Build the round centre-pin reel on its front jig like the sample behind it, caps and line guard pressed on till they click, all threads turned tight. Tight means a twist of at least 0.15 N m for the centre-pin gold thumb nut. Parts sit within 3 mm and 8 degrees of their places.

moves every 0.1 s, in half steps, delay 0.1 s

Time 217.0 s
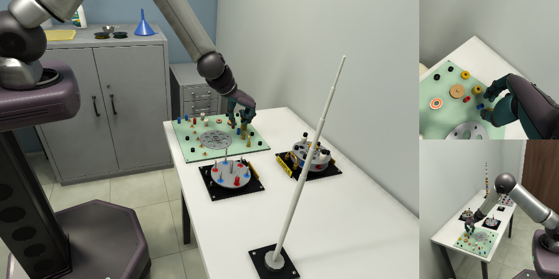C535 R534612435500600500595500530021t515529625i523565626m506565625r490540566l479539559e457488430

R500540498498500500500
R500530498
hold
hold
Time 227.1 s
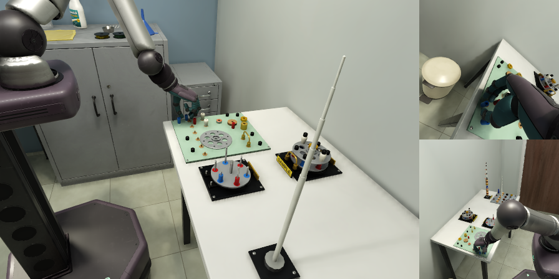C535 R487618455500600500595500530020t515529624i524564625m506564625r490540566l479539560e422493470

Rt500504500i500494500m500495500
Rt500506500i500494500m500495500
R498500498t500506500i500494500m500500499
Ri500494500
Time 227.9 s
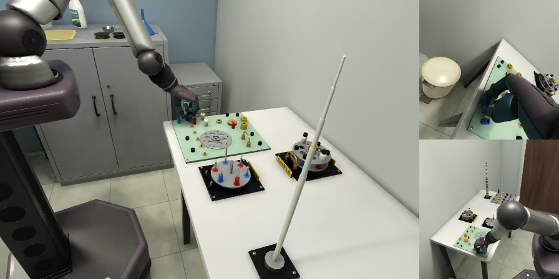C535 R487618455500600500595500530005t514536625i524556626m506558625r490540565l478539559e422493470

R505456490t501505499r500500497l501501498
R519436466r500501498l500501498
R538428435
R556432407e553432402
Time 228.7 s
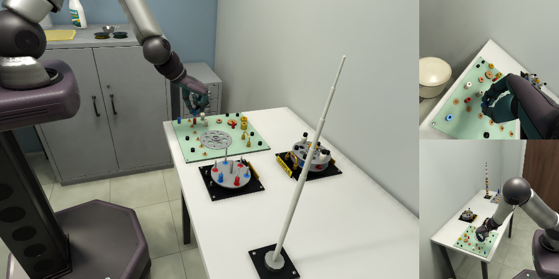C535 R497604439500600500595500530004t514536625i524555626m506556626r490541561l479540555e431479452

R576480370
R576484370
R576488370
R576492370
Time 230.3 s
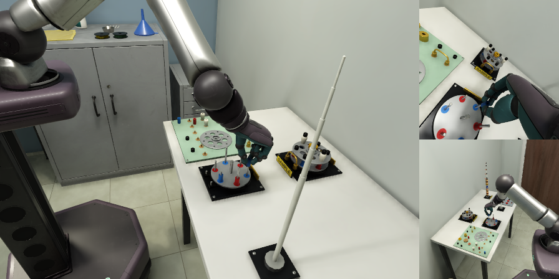C535 R535604376500600500595500530005t515536625i524555625m507555625r490542560l478541554e467496417

Rr500500501
hold
hold
R498498502
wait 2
R498500502
R500502504
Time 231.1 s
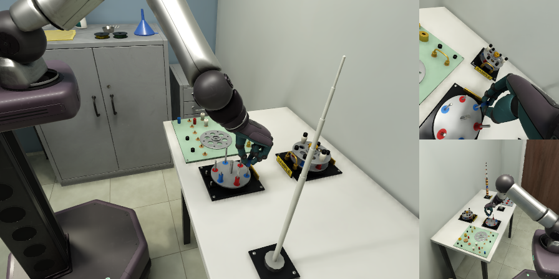C535 R535604377500600500595500530005t515536625i524555626m507555625r490542560l479540555e467496417

R500506504
R500510502
R498510500
R498512500
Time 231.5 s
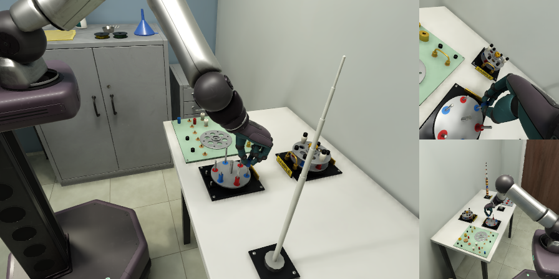C535 R535605377500600500595500530005t515536625i524555626m507555625r490542560l479540555e467497417

R498508500
hold
hold
hold
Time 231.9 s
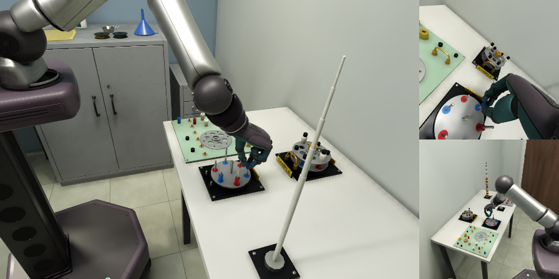C535 R535607377500600500595500530005t515536625i524555626m507555625r490542560l479540555e468498417

R498514500
R498528500
R498538500
R498538500t501504499i500498500m500498499
R498526500t500501500i500499500m500499500
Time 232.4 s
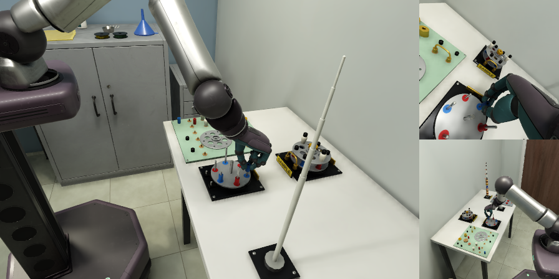C535 R535610377500600500595500530005t515536625i524555626m507555625r490542560l479540555e469500416

Rt500499500i500501500m500501500
Rt500497500i500503500m500503500
Rt500495500i500505500m500505500
Rt500493500i500509500m500509500r500500502l500500502
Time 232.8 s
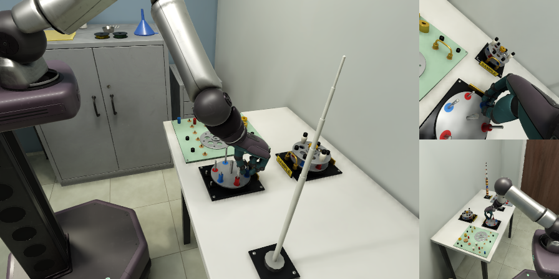C535 R535614377500600500595500530007t514535625i524556626m507556625r490542560l479540555e470502415

Rt500496500i500507500m500506500
Ri500504500
Rr499500502l500500502
hold
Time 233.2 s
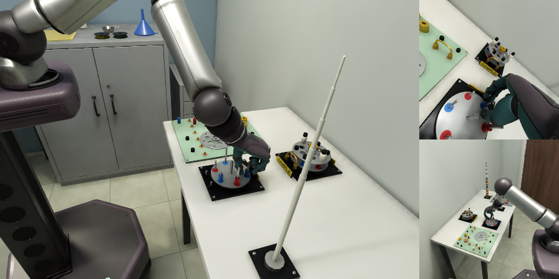C535 R535614377500600500595500530021t514529625i524565626m507564625r490542563l479540557e470502415

R498496500r500500502l500500502
R498476500
R496454504r500499501
R484428521r500499501l500499501e467450527
R466418541e450434542
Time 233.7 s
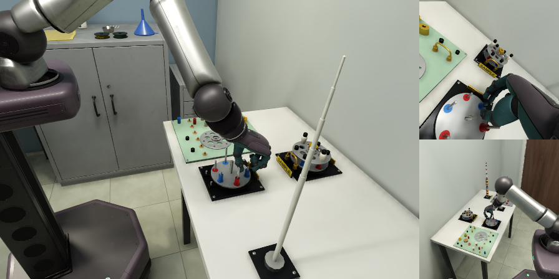C535 R535611377500600500595500530021t515529625i524565626m507564625r490541565l478540559e469500416

R445428571r500499501e437426557
R425448596l501500500e426426562
R414470613e422430565
R407482620e420436563
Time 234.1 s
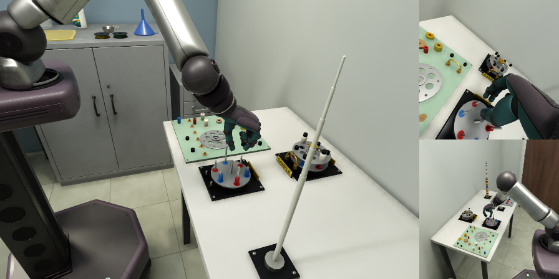C535 R529600386500600500595500530021t515529625i524565626m507564625r490540566l478539560e461489423

R405492622
R403496622
R403500622
R405504620
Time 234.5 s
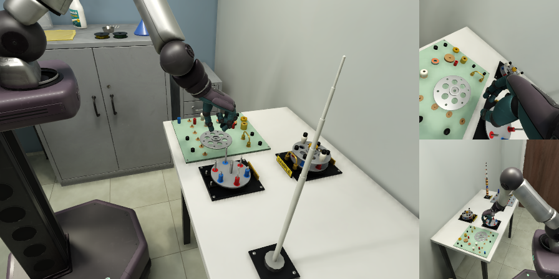C535 R513598407500600500595500530021t515529625i524565626m507564625r490540566l479539560e448480432

R405508620
R405512620
R405516620
R405522618
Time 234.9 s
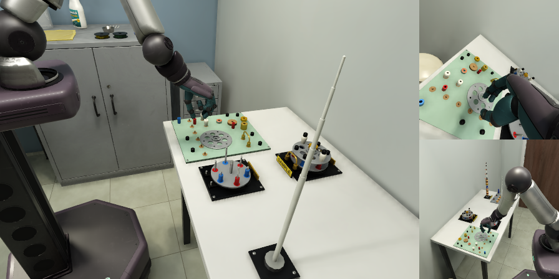C535 R498600426500600500595500530021t515529625i524565626m507564625r490540566l479539560e435475441

R408532614
R414544607
R435552581
R457552554
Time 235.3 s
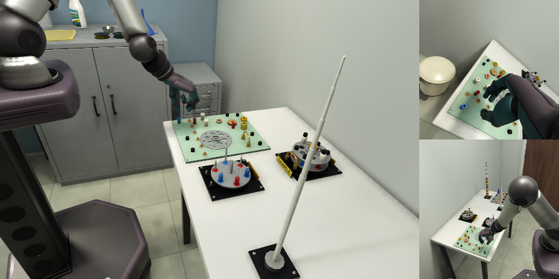C535 R484605444500600500595500530021t515529625i524565626m507564625r490540566l479539560e423477455

R478538526
R489522509
hold
hold
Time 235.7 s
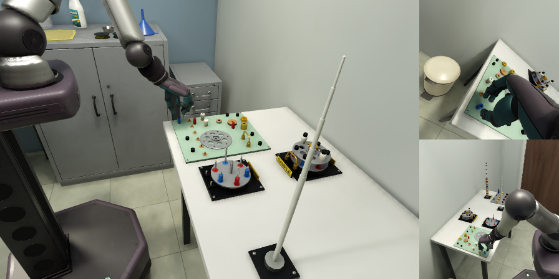C535 R481611449500600500595500530021t515529625i524565626m507564625r490540566l479539560e419484465

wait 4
R500500496
hold
hold
hold
R500514498
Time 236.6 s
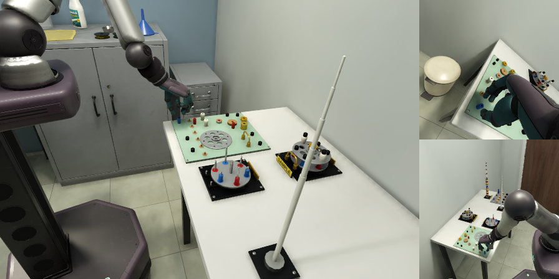C535 R481611449500600500595500530021t515529625i524565626m507564625r490540566l479539560e419484465

R500528498
R500538498
R500538498e506556541
R500528498
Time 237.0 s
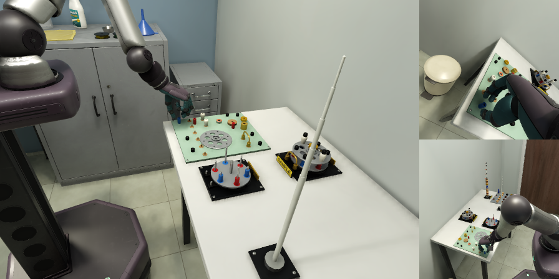C535 R481615449500600500595500530021t515529625i524565626m507564625r490540566l479539560e420488468

hold
hold
Rt500507499i500493499m500495500
hold
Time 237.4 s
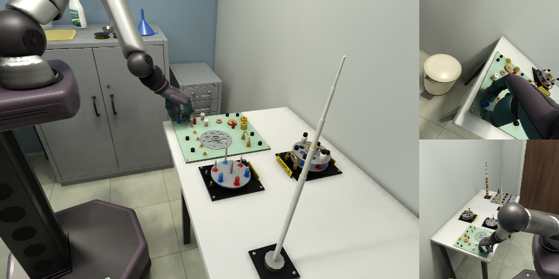C535 R481618449500600500595500530021t515529625i524564626m507564625r490540566l479539560e420494472

Ri500494500m500495500
Rt500504500i500496500m500495500
Ri500495500m500495500
Rt500503500i499494500m500495500
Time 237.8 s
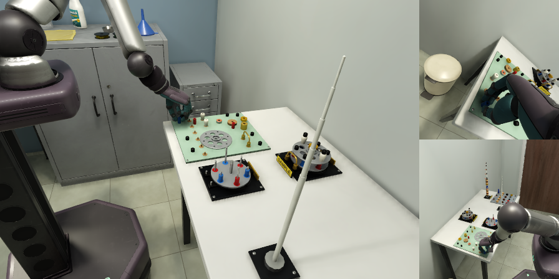C535 R481618449500600500595500530007t515536624i524557625m507558626r490540566l479539560e420494472

Rt501501500i499499500m500499500
Rt501506498i499499499m499498498r500500499l500500499
R498498496t501507497r500500497l500500497
R500480496t501508498i499496499m500496499
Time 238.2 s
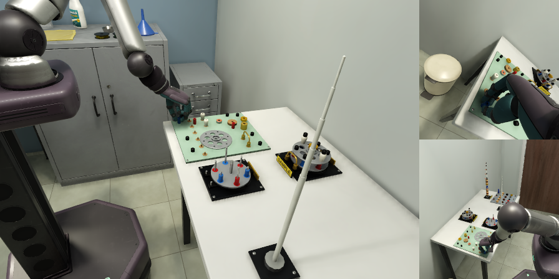C535 R481618449500600500595500530005t515536624i524556626m506556625r490540565l479539559e420494472

R503458492t500506499m500496499r500500497l501500497
R512428479r500500497
R524410460l500501498
R542406435e518402389
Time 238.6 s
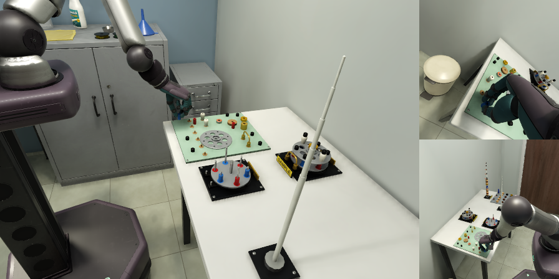C535 R482611448500600500595500530004t515536625i524555626m506556626r490540561l479539556e419488468

R556414415r500501498l500501499
R567430398
R574444388
R576456384
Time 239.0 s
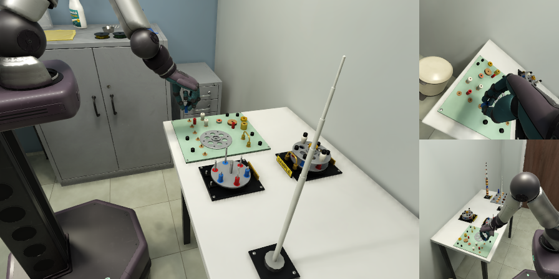C535 R490599436500600500595500530004t515536625i524555626m506556626r490541560l479540554e423475451

R577466380
R577474378
R577482378
R577490378
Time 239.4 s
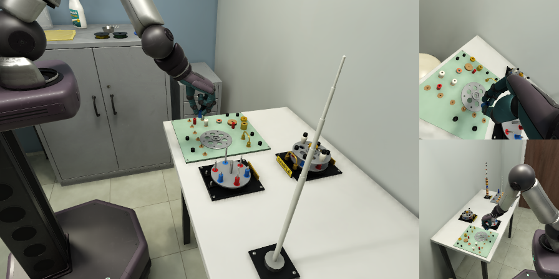C535 R503593418500600500595500530004t515536625i524555626m506556626r490541560l479540554e433472440

R579496378
R577506380
R572514388
R554526414
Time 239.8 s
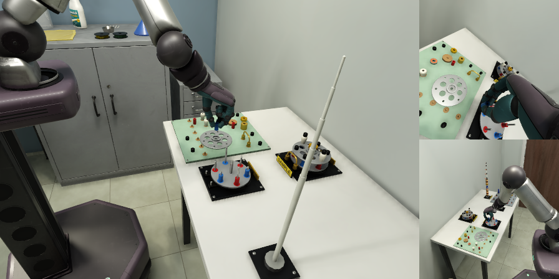C535 R515593399500600500595500530004t515536625i524555626m506556626r490541560l479540554e446478432

R535532443
R517528471
hold
hold
